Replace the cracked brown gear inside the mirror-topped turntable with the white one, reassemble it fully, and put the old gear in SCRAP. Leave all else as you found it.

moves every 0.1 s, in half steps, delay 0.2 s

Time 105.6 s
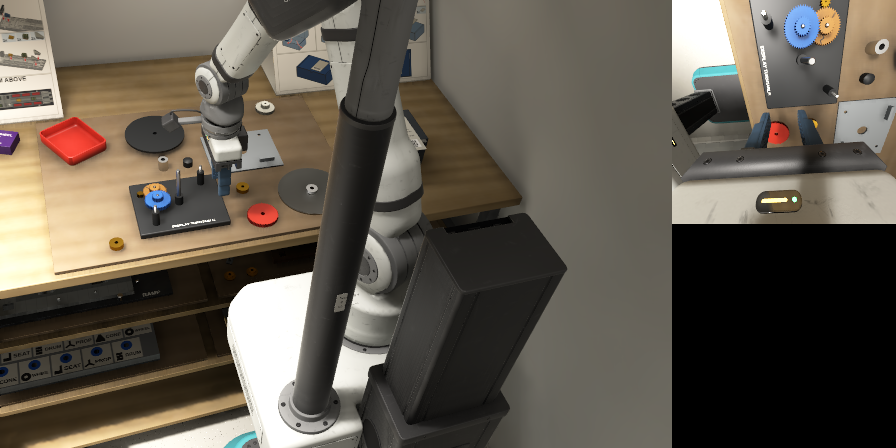C545 R467722494500600500466500594036e509591454

R403504496
R409520496
R441534495
R478532499
R496518500
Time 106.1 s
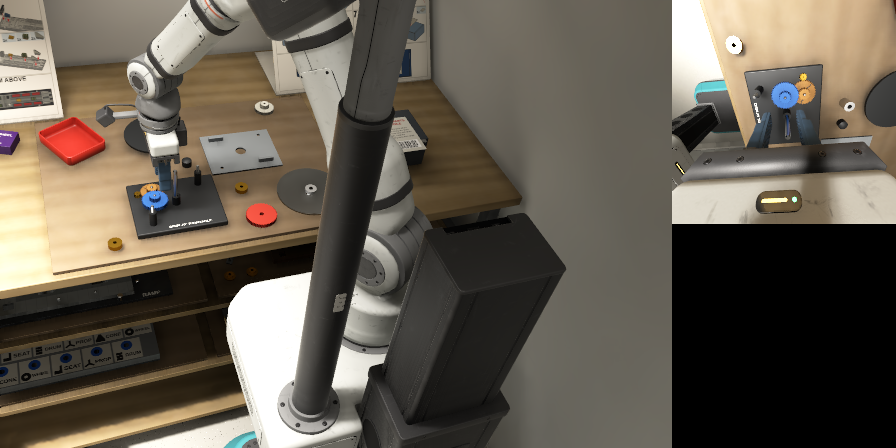C545 R444725493501600500466500594036e496598456

hold
R500500500
hold
hold
hold
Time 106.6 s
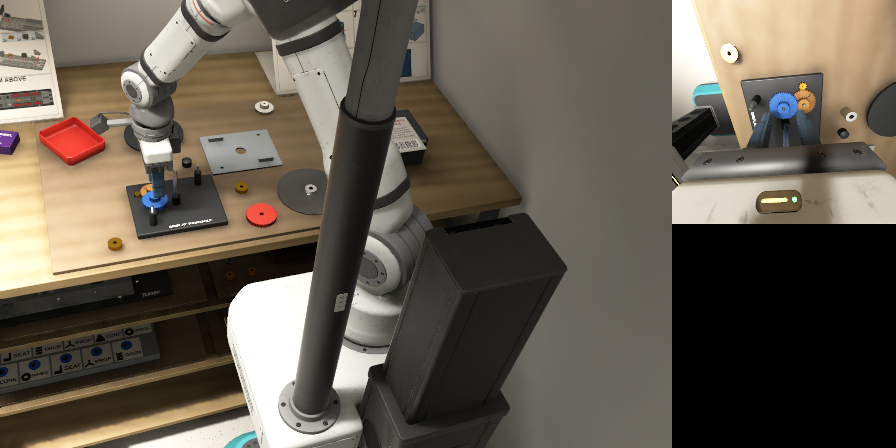C545 R443727493500600500466500594036e494599457

hold
R496514498
R493528497
R493532497
R498526499
hold
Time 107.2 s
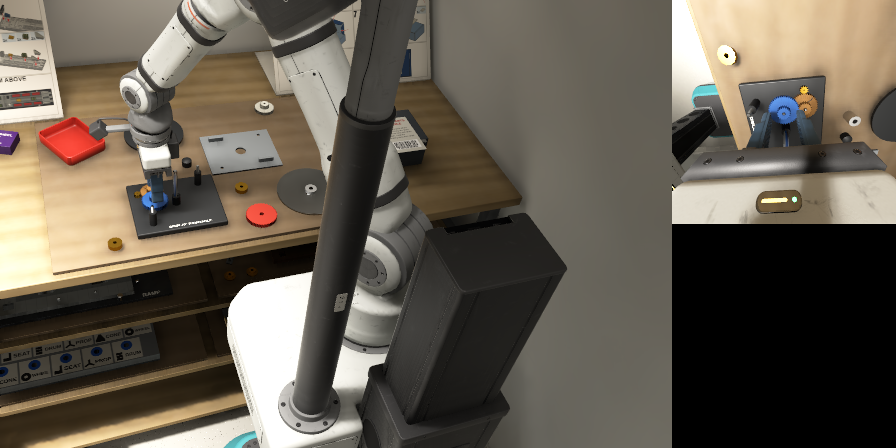C545 R442732493500600500466500594036e491602459

R500504500
hold
R500500500500498500465
hold
hold
hold
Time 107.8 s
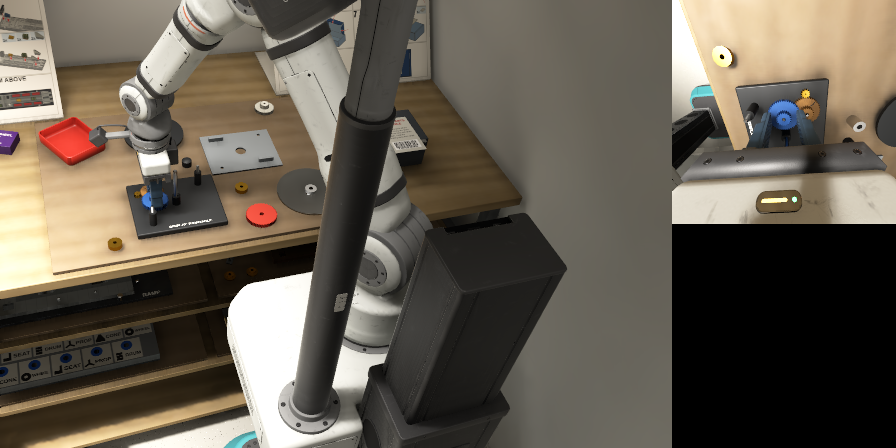C545 R442734493500600500465500594035e490603460

hold
hold
hold
hold
R500480500
R498460499
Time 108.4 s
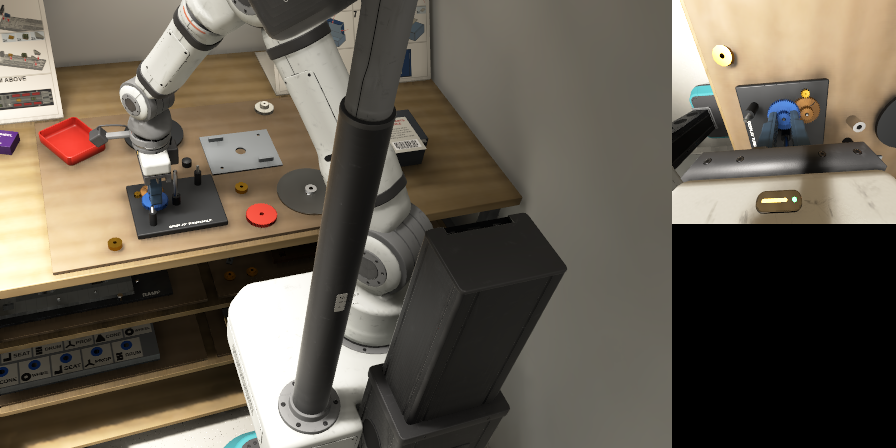C545 R442734493500600500466500594018e490603460

R490450498
R475454497
R444478497
R421504495
R417538493
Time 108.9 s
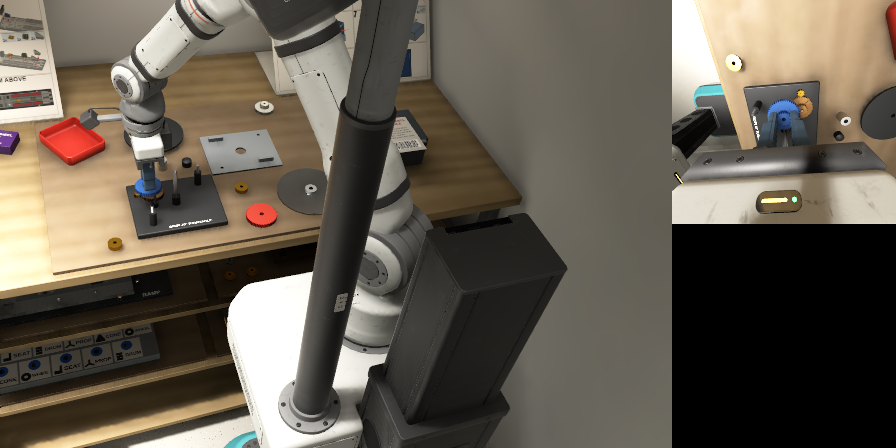C545 R436723492500600500466500594018e492600456

R432558496
R457562498
R478554499
R494538499
R500524500
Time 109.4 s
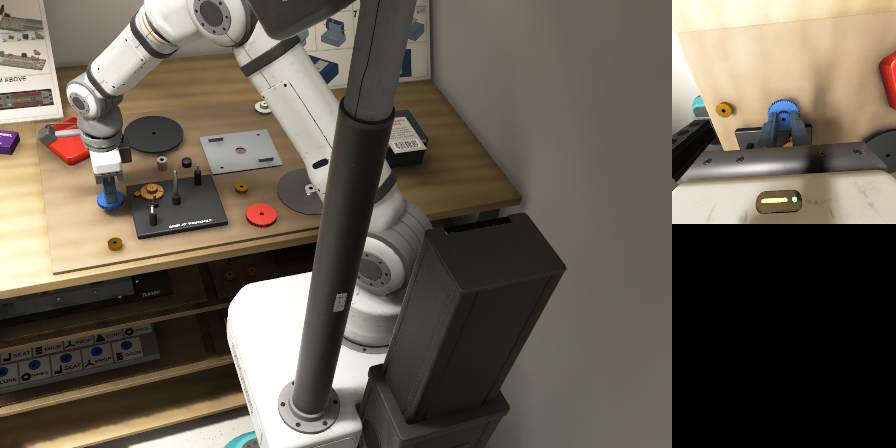C545 R421737492500600500465500594018e478612460

R500512500
hold
hold
R500502500500502500518
hold
hold
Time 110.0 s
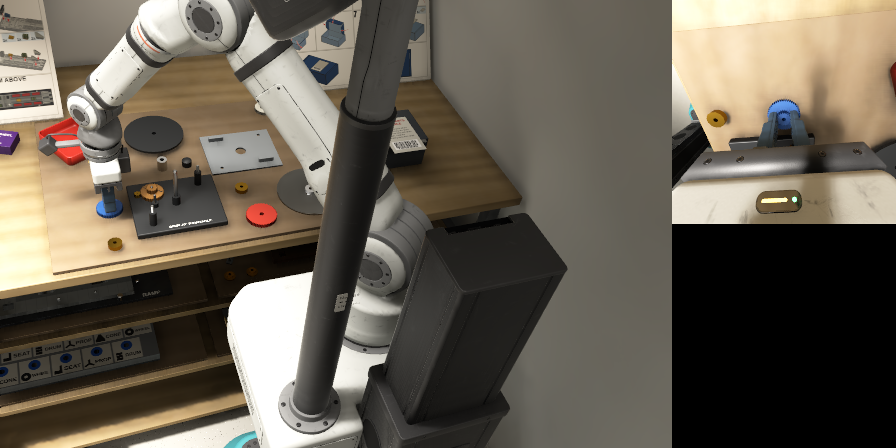C545 R420740492500600500465500594018e476614460

hold
hold
hold
hold
hold
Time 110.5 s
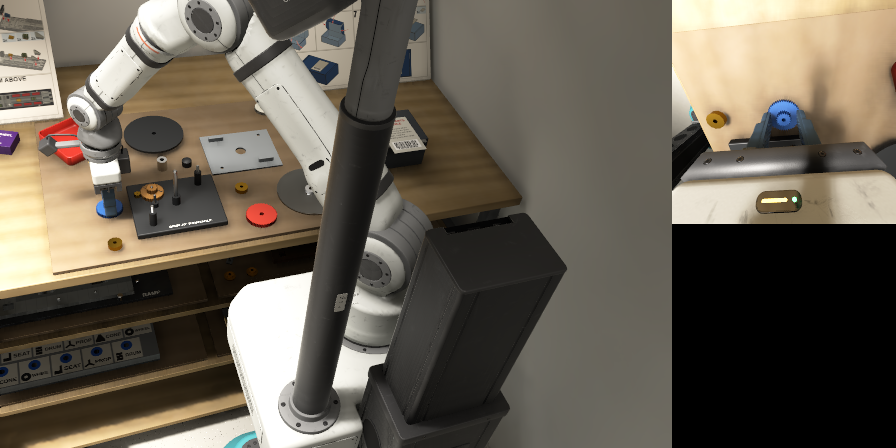C545 R420740492500600500466500594036e476614461

R503478499
R507454503
R528436515
R553436528
R573454537
R579480540
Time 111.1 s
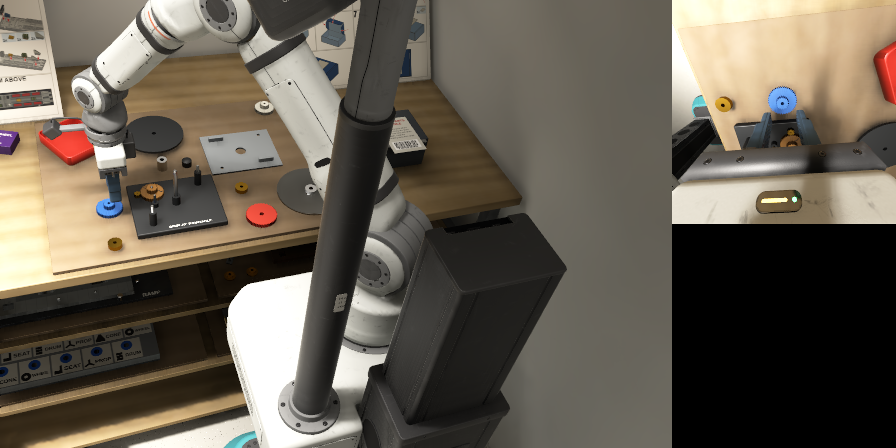C545 R426728495500600500466500594036e484606459

R558508528500500500500
R528526515
R511522505
hold
hold
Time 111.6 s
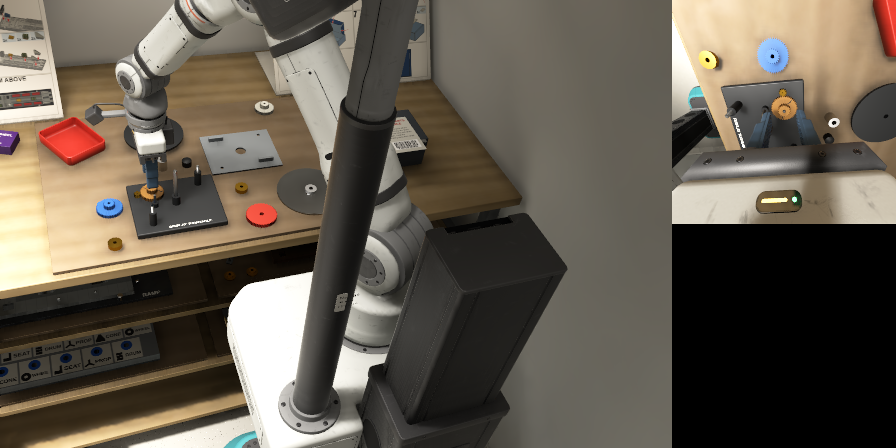C545 R439730501500600500466500594036e490604462

hold
hold
hold
hold
R498514499
R498528499
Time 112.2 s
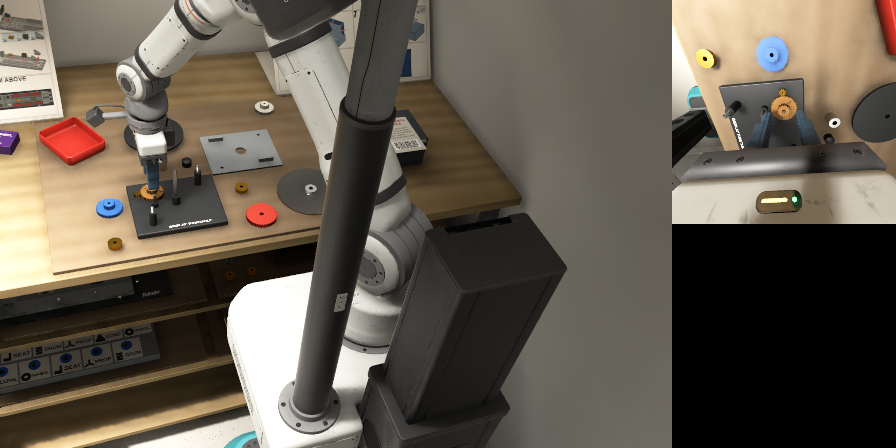C545 R439729501500600500466500594036e490603462

R498532499
R500526500
hold
R500504500
R500500500
